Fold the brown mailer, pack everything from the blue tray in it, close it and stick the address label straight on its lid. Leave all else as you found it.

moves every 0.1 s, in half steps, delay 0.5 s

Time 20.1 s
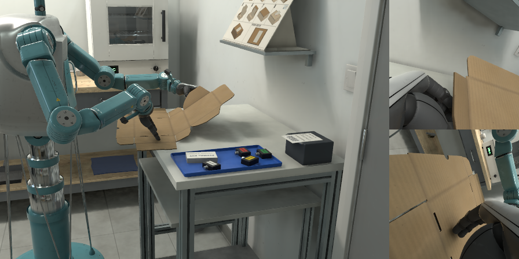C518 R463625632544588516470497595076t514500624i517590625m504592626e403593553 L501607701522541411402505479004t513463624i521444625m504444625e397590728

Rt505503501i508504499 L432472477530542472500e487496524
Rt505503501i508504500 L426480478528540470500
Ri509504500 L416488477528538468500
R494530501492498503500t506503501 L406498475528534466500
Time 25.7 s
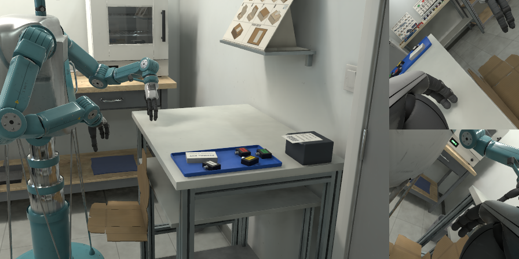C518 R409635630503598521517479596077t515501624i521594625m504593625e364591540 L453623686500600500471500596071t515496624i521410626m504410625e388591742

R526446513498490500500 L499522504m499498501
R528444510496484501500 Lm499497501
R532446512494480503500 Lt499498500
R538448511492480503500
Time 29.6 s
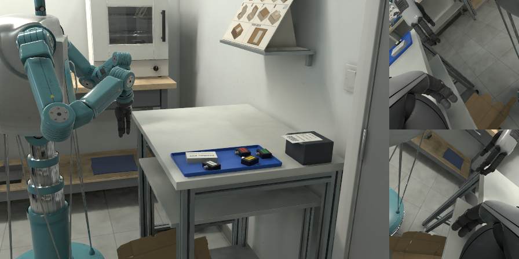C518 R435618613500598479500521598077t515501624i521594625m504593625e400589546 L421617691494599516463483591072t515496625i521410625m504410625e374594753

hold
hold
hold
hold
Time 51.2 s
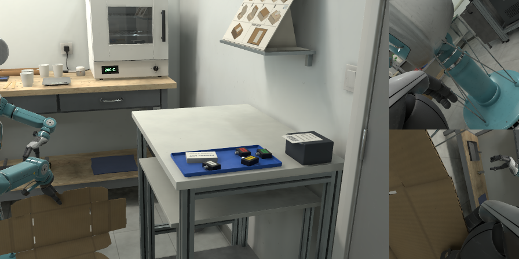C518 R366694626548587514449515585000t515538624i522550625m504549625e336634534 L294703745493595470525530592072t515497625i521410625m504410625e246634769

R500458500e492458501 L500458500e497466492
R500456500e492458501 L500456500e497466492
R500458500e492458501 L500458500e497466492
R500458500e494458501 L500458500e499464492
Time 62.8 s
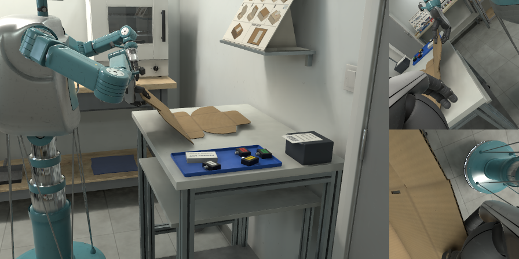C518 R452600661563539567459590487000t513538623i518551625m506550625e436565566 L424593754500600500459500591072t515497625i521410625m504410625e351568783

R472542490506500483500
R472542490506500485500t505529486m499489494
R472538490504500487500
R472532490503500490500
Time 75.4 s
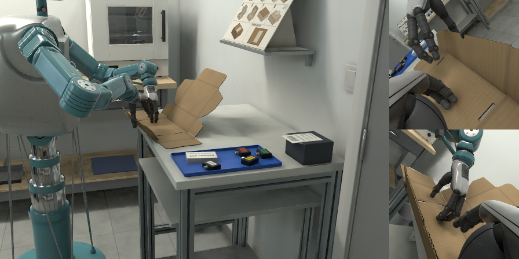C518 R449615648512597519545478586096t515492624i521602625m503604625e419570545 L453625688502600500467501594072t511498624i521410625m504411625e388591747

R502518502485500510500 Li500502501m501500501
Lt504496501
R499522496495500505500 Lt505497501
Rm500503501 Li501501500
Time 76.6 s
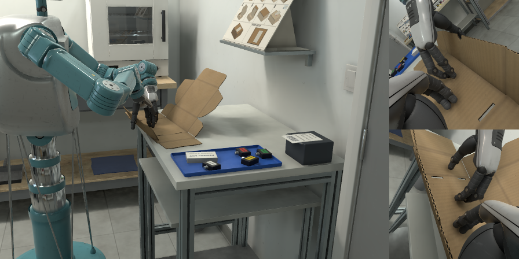C518 R449622650495598481555518582095t515492624i521601625m505602625e432574567 L453625688502600500467501594072t511498624i521411625m504412625e388591747

R540504525495510505500
R529518516495504505500
R515530508t501502501 Lm500498501
R504526501498500502500t501503501
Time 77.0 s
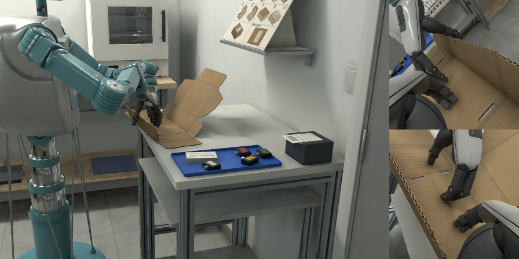C518 R452620654486597481572523565096t515492624i521603625m504604626e434575573 L453625688502600500467501594072t511498624i521411625m504412625e388591747

R502526498 Li501500500
Rt501504501m500502501
Rt501504501i500504499
R501524496493498505500i500505499
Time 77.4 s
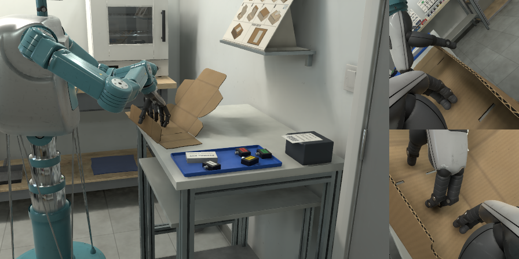C518 R459621657482596480577526559095t515491624i521601626m504601625e437575580 L453625688502600500467501594072t511499624i521411625m504412625e388591747

R505524493491486507500t501504501i500506498
R511522490488470512500i501507498m500504501
R512520486486460512500i501506498
R514520484488456512500
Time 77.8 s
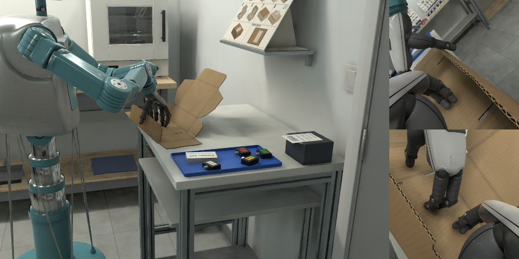C518 R459622658484597482577524559093t515491624i521598626m504600625e437576580 L453625688502600500467501594072t511499624i520411625m504412625e388591747

R516522486488456512500t496504500i502505498m500507500
R516522486489456512500t494505500m501508500
R516524486493456509500t492506501i503503499m501509500
R518526483497456506500t490506501m501510500
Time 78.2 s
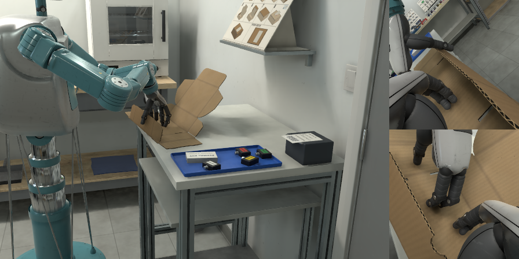C518 R460621657485596476568527569093t518492624i520601626m504598625e437574580 L453625688502600500467501594072t511498624i520411625m504412625e388591747

R518528483499454504500t488506501i504502499m501512500
R520530483503456504500i504501499e498494488
R518530485501468504500t485507501i503500499m502514499
R512530488497484505500t482508502i502500499m503515499
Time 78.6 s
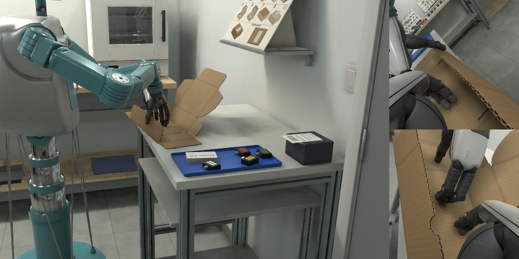C518 R463621655492595469544531584094t522491623i519603625m503597625e439571580 L453625688503600500467501594072t511498624i520411625m504412625e388591747

R503528494493506507500t478508501i501502498m503515499
R495528497491522507500t476508501i501504497m504515498
R492528499493530505500t476509501i500506497m504515499
R490528503495534505500t476510500i499506497
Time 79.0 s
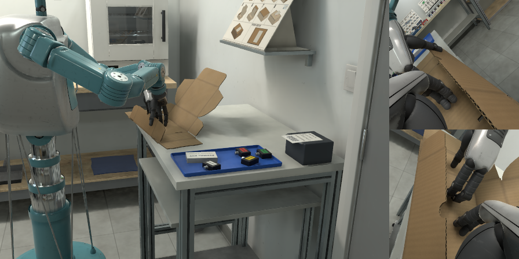C518 R465621654502596472520527594096t529489623i522603625m502598626e439570577 L453625688503600499467502594072t511498624i520410625m503411625e388591747

R491528505495536505500t479511499i498504498m503512499
R487528508498536502500i498498501
R487528508500536502500i499495502
R487526508500536502500t497511502m500511500
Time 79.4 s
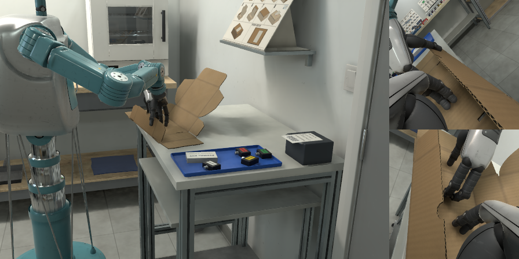C518 R464621653497596472530528591096t521489623i524603625m504601625e439569577 L453625688503600500466501594072t511498624i520410625m503412625e388591747

R486514504500526502500t503509503i499497502m499511500
R486498500500512502500t506506503
R485494492500492502500t507503502m499508499
R481492482500472500500t507501501i500499500m499499500
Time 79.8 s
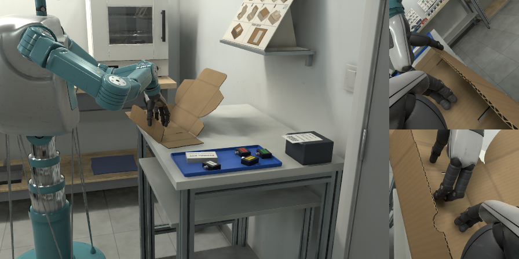C518 R462622655492597477556523580096t499489620i522606623m506603624e437572576 L454625688503600500466501594072t511498624i520410625m503412625e388591747

R481500476500460498500t507500501m499491501
R485510478501456496500t506499501m499490501
R492522487498470500500t504499500
R499528496494488503500t503500500
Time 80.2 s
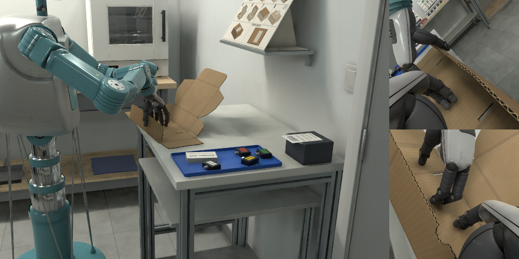C518 R458621655491598482566519573095t502498623i521602625m505613625e435575574 L454625688502600500466501594072t511498624i521410625m504412625e388591747

R500524500494498503500m500499500
R499522496495500505500
Rt501500500
R499522496t501500500i501501500
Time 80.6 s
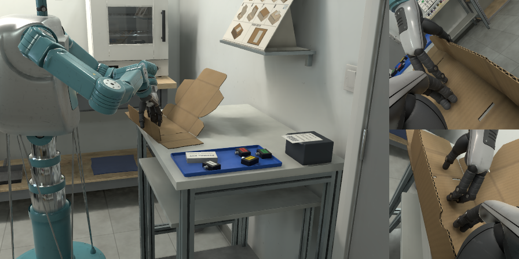C518 R455622651498598481546517587091t510497624i521601625m504604625e433573568 L454625688502600500467501594072t511498624i521410625m504412625e388591747

Rt501500500m501501501
hold
Rt501500500i501502500m502501501
Rm502502501
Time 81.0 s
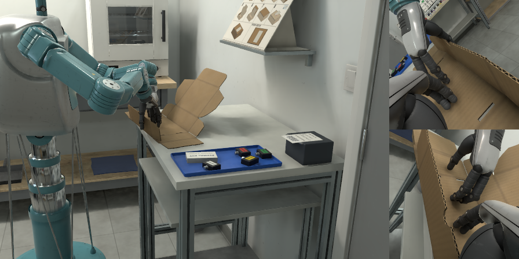C518 R455623651499598482544517588089t513497624i521601625m503601625e433573568 L454625688502600500466501594072t511498624i521410625m503412625e388591747

hold
hold
Rt500501500
Ri500502499m501503501
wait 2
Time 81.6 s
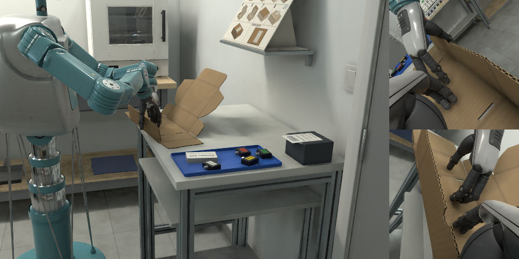C518 R455623651500598482544516588090t515496624i521601626m504601625e433574567 L454625688502600500466501594072t511498624i521410625m503412625e388591747

Rm502504502
Ri500504498
hold
hold
Ri500503499m501505501
Ri500502499
Rm501506500
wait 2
Ri500504498m501506500
Ri500505498
Rm501507501
Ri500506498
Ri501506497
Ri501506497
Ri501505497
Ri500506496
Ri500507496m502508500
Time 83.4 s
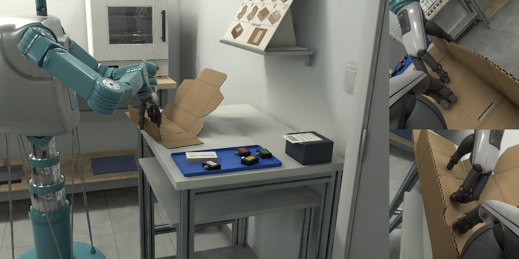C518 R455623651500598482544516588088t516497624i521599626m504601625e433574567 L454625688502600500466501594072t511498624i521410625m503412625e388591747

Ri500502499
Ri500498501
Ri500496502
Rm501508500
R494522497493502507500i500498501 L490532503
R489522495493504507500 L486532504501504506500
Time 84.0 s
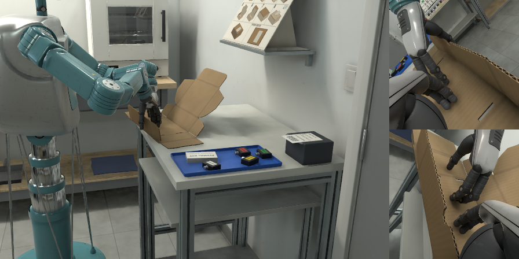C518 R455623651500598482544516588092t516497624i521606623m504601625e433574567 L454625688502600500466501594072t511498624i521410625m503412625e388591747

R483522496493506507500 L484532502501508506500
R475522497491508507500 L480532503501510506500
R471520496491508507500 L476532501501510506500
R469520496493506509500m504503501 L476532501501512506500
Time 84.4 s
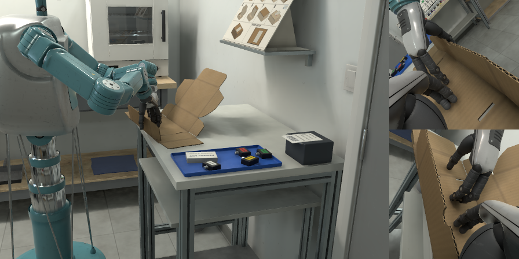C518 R455623651500598482544516588090t516497624i521603625m504601625e433574567 L454625688502600500466501594072t511498624i521410625m503412625e388591747

R467520497493506509500m505499502e501506506 L476532501501512506500
R465520497493506509500t499497501m506496503e501506506 L476532501501510506500
R465520497493506509500t499495501m506492503 L474532502501510508500
R469520496493506509500m507489503 L476532501501510506500
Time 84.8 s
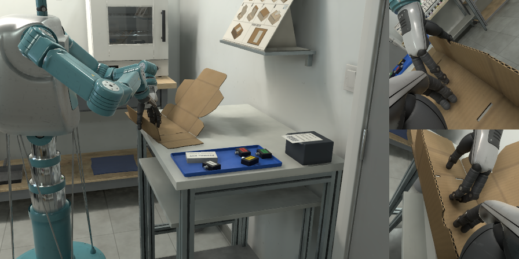C518 R453623651499598482550516585093t516497624i521602625m501607624e432575567 L453625687503600500471501596072t509498624i521410625m503411625e387591747

R473520496491506509500m507486503 L478532503501508506500
R477520493491504509500m506489503 L482532502501506506500
Rt500501500i500499500m502492502
Rt500505501i500496501m501492502 L491532505501502506500
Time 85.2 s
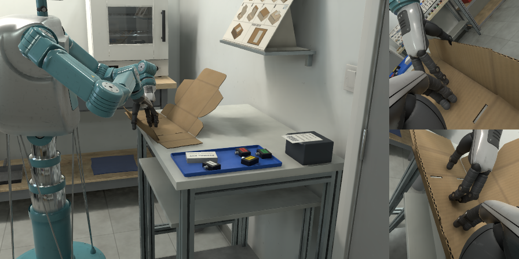C518 R448623651498598482554516582096t515496624i521602625m500613624e431575566 L450625687503600500477501597073t508498623i521410625m503411625e387591748

R493520495491500509500t501500500i500501500m500490502 L491532505
Ri500501500m501488502
Rm501486502
R495508493t500498500m501484503
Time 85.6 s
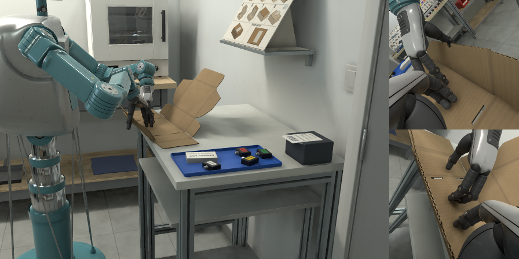C518 R444623651498598483559515580096t515492624i521602625m504612624e431577567 L448625687503600499482501598074t509499624i521410625m503411625e387591748

R495494493491498507500i501501500m501484503
R494492489491490507500m501487502
R496492482491478507500m501496500 L491530505
R497496478493472505500i500499500m500505499 L491522505
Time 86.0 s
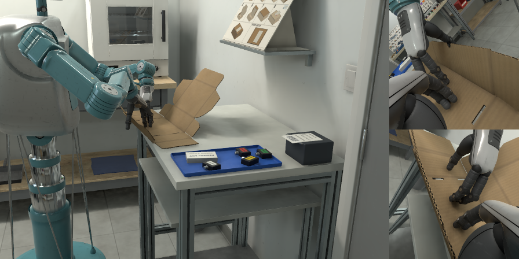C518 R444623651497598483558516580096t515494625i521601626m503611623e431577567 L448625687503600499483501598074t509499624i521410625m504411625e387591748

R497498478493472505500m500508499 L491512505
R490498485 L490510503
R482500490498500502500 L492510503t505496500i500502500m501501500
R477502493500508500500 Lt503497500
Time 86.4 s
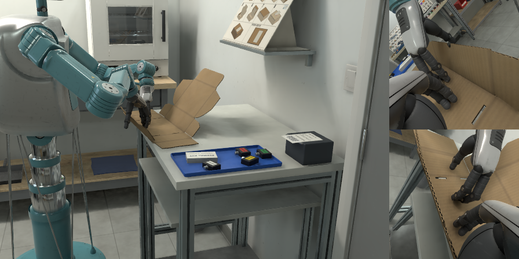C518 R442622649495598479555520581092t515492624i521603625m504595626e431576567 L448625687503600499483501598074t509499624i521410625m504411625e387591748

R477502493500510500500 Li500501500
R477502495500510500500
R477502495498510502500i501497501 Lt502498501
R479502495498506502500i501495502 Li500499501
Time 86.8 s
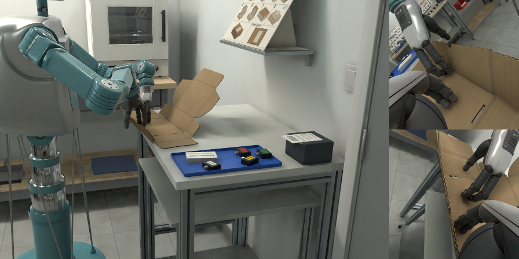C518 R441621645496596474540525588094t515492624i521601625m504601625e432573563 L447625687501600499483501598072t512498624i521410625m503410625e387591748

R485502494498504500500
R492504497i502493502
R496504499i502492503 Li499500500
R498504498500500502500i502491503 Lt501499500
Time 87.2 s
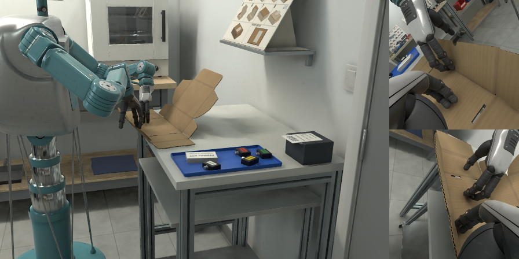C518 R437620644495597475546525585096t515492624i520605624m504601625e430574562 L447625687501600499483501599071t513497624i522411625m505410625e387591748

Lt501498500i499502499
Ri501491503
Ri501491502 Lt501499500i499501500
Ri500491502
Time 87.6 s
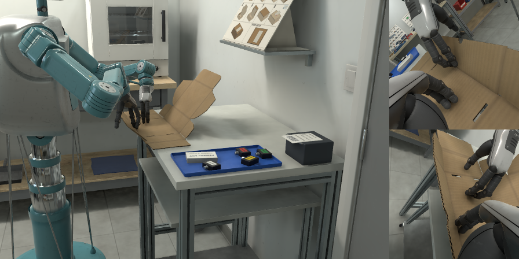C518 R434620643494596474549525583096t515492624i520606624m504601625e430575562 L447625687501600500483501599069t514495625i522411626m504411625e387591748

Lt501500500
Li500499500
hold
Lt501501500
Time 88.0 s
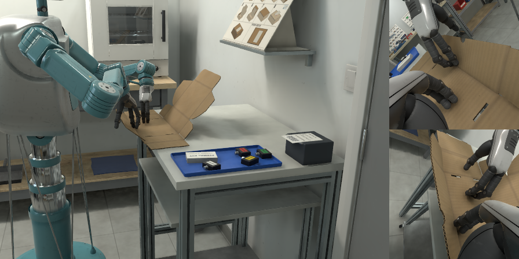C518 R434620643494597475550525583095t515492624i522603625m504601625e429575562 L447625687501600500483500599068t514495624i521412625m505411625e387591748

L498508502
L498506502
L498504502
L499502504
